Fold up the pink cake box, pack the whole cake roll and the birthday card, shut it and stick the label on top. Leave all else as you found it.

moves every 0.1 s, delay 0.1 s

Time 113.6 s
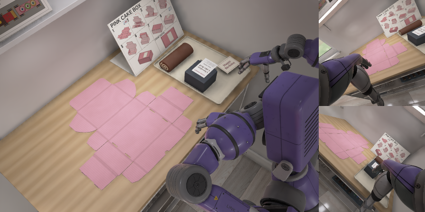C554 R592744465500600500412500548096t515488623i521606624m504606625r487607622e681698422 L543735390500600500588500452096t515512623i521394624m504394625r487393622e512689324

hold
R500497500 L500497500
R500491500e502498503 L500491500e497500504
R501483500e504494506 L501483500e496497506
R501476500500500501500e504489506 L501476500500500501500e498491505
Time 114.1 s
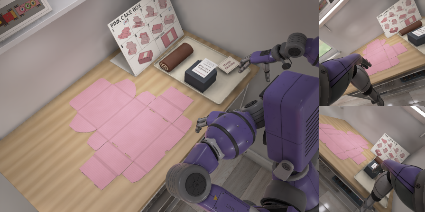C554 R592741465500600500412500548096t515488623i521606624m504606625r487607622e681698423 L543732390500600500588500452096t515512623i521394624m504394625r487393622e511689325

R500473500e503486505 L501473500500500501500e500487503
R500475500e502484505 L500475500e501485501
R500477500e502483505 L500477500e501484500
R500479500e502482504 L500479500e501483499
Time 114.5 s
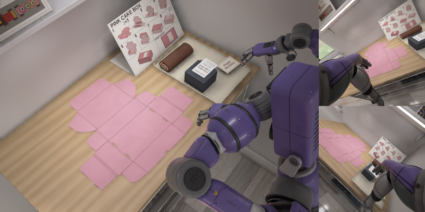C554 R592730465499600500412499548096t515488623i521606624m504606625r487607622e682692425 L543722390499600501588501452096t515512623i521394624m504394625r487393622e511684326

R500481500e502482504 L500481500e501484499
R500481500e502482505 L500481500e501484499
R499483500e502481505 L499484500e501485498
R499491500500500499500e501483505 L499491500500500499500e499491499
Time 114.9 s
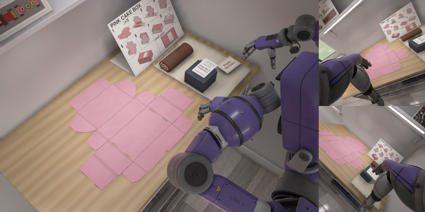C554 R592722465499600500412499548096t515488623i521606624m504606625r487607622e683685427 L543713390499600501588501452096t515512623i521394624m504394625r487393622e512677326

R499498500 L499498501
hold
R500501500 L500501500
hold
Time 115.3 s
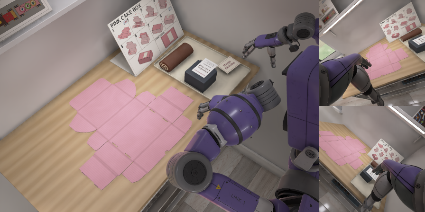C554 R592721465500600500412500548096t515488623i521606624m504606625r487607622e683680428 L543712390500600500588500452096t515512623i521394624m504394625r487393622e511675326

hold
B502501498
B510506492
B523513483
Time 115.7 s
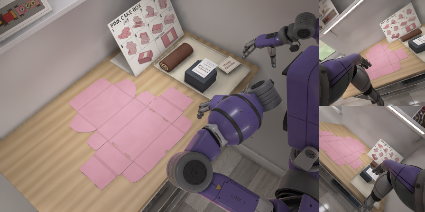C554 R592721465500600500412500548096t515488623i521606624m504606625r487607622e683680428 L543712390500600500588500452096t515512623i521394624m504394625r487393622e511675326

B537520474
B547526467
B552528463
B551528463
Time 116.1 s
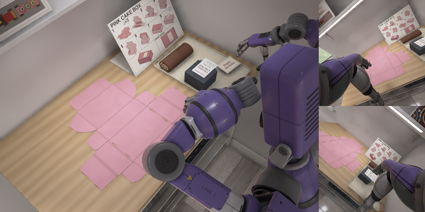C554 R584721466500600500416500555096t515488623i521606624m504606625r487607622e674681423 L528712396500600500584500445096t515512623i521394624m504394625r487393622e495675333

B546525465
B538521471
B526514480
B513507491
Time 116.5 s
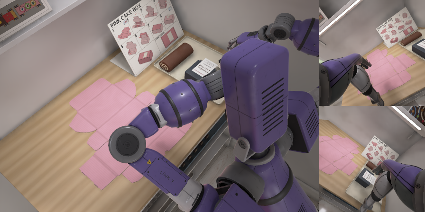C554 R575721469500600500422500562096t515488623i521606624m504606625r487607622e660680417 L513712404500600500578500438096t515512623i521394624m504394625r487393622e473675345

hold
hold
hold
hold
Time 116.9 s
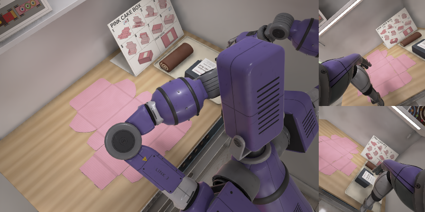C554 R575721469500600500422500563096t515488623i521606624m504606625r487607622e657680416 L513712405500600500578500437096t515512623i521394624m504394625r487393622e469675347

hold
hold
hold
hold
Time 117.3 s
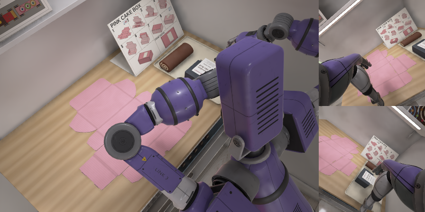C554 R575721469500600500422500563096t515488623i521606624m504606625r487607622e657680416 L512712405500600500578500437096t515512623i521394624m504394625r487393622e470675347

Li499500500m500504500
Li498500500m500524497r500516501
Li496500500m501551480r500544492
Li495500500m502555456r502562465
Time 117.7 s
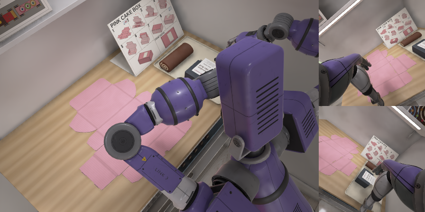C554 R574721469500600500422500563096t515488623i521606624m504606625r487607622e657680416 L512712405500600500578500437095t515512623i520394624m504409624r487403623e470675347

Lm502535456r503549448
Lm501513473r503523457
Lr501504479
Lm500501495r500501493
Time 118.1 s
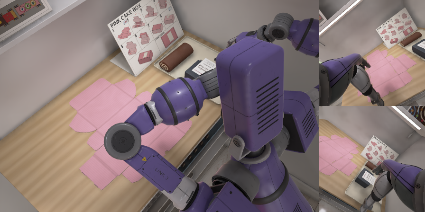C554 R574721469500600500422500563096t515488623i521606624m504606625r487607622e657680416 L512712405500600500578500437071t515512623i515396624m506456579r490461572e470675347

Lr500499496
Ri499500500m500496500
Ri497500500m500476497r500484501
Ri496500500m501449480r500456492
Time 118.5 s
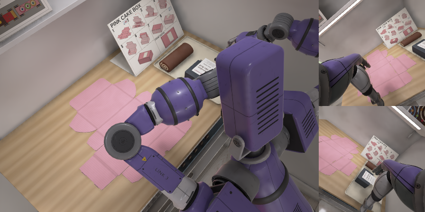C554 R574721469500600500422500563096t515488623i521606624m504604625r487606622e657680416 L512712405500600500578500437071t515512623i515396624m506456575r490460567e470675347

Ri495500500m502445456r502438465
Rm502465456r503452448
Rm501487473r503478457
Rr501496479
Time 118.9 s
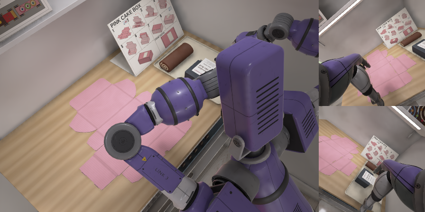C554 R574721469500600500422500563072t515488623i515605624m506545582r490541581e657680416 L512712405500600500578500437071t515512623i515396624m506456574r490460566e470675347

Rm500499495r500499493
Rr500500496
hold
hold
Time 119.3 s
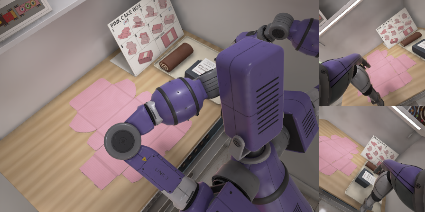C554 R574721469500600500422500563072t515488623i515605624m506544575r490540567e657680416 L512712405500600500578500437071t515512623i515396624m506456574r490460566e470675347

L502502499499500498500
L505505498498501495500
L509509497497501490500e496504497
L512511495496501486500e494506495
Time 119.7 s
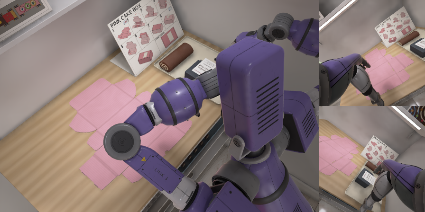C554 R575721469500600500422500563072t515488623i515605624m506544575r490540566e657680416 L514713404505600498577495436071t515512623i515396624m506456574r490460566e469676347

L517512493495501482500e493509495
L522513491494501478500e490514494
L527511489493501473500e489515492
L530507487492500469500e489517491
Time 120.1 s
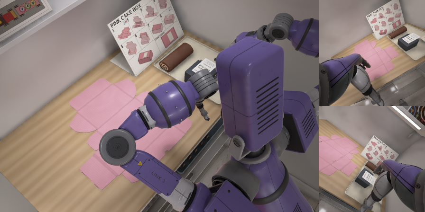C554 R574721469500600500422500563072t515488623i515605624m506544575r490540566e657681416 L523719401532594490571469437071t515512623i515396624m506456574r490460566e466679345

L533501485490498466500e489519491
L536493485489496461500e488521489
L537482487489494457500e487522485
L533473489487491454500e488525485
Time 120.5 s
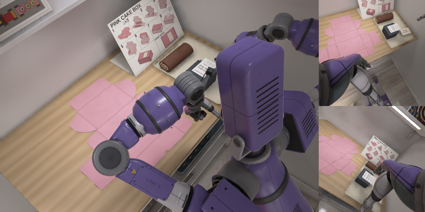C554 R574721469500600500422500563072t515488623i515605624m506544575r490540566e657680416 L539716394575563481546429447071t515512623i515396624m506456574r490460566e461687341

L526462494485489453500e488527484
L517452500483486450500e489527482
L505443508481483447500e489530479
L488441516479480446500e491532478
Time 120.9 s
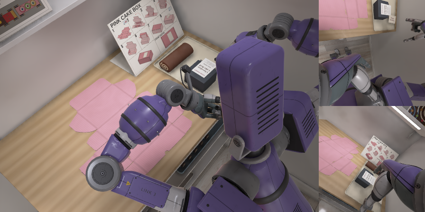C554 R574721469500600500422500563072t515488623i515605624m506544575r490540566e657680416 L550697393599496490494405470071t515512623i515396624m506456574r490460566e456697335

L469443525477478447500e493530477
L451451533474477447500e494530475
L435464538471476446500e496530475
L420480541468475446500e498529473
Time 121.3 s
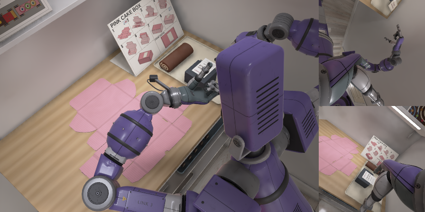C554 R574721469500600500422500563072t515488623i515605624m506544575r490540566e657680416 L535672405567433533433427489071t515512623i515396624m506456574r490460566e453709325

L410502541466475447500e500528472
L405524537464476448500e501526471
L408547528462477451500
L412565519460478453500
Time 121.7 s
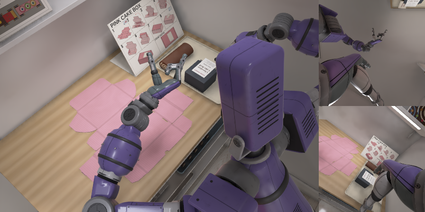C554 R574721469500600500422500563072t515488623i515605624m506544575r490540566e657680416 L495675424495440580403485482071t515512623i515396624m506456574r490460566e453719314

L420579507460479455500
L429591495460479456500e507517473
L444594483461481460500e508517475
L459596471461484462500e508513475
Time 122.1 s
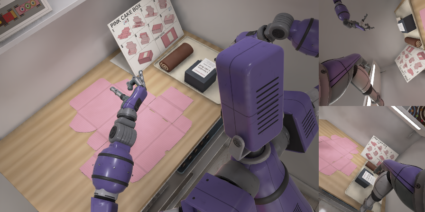C554 R575721469500600500422500563072t515488623i515605624m506544575r490540566e657681416 L462712426451510587417526450071t515512623i515396624m506456574r490460566e454726302

L474590462463487464500e507508476
L488580456466489467500e506505478
L498570453468491469500e506503480
L503559452471493471500e506503482
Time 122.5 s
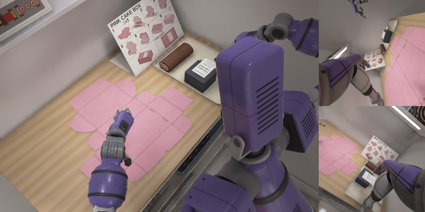C554 R574721469500600500422500563072t515488623i515605624m506544575r490540566e657680416 L452751408459572555443527422071t515512623i515396624m506456574r490460566e457730292

L504544456476495475500e506502485
L502535459480495478500e505501487
L501525465484496482500e505500489
L501520470486497484500e504501491
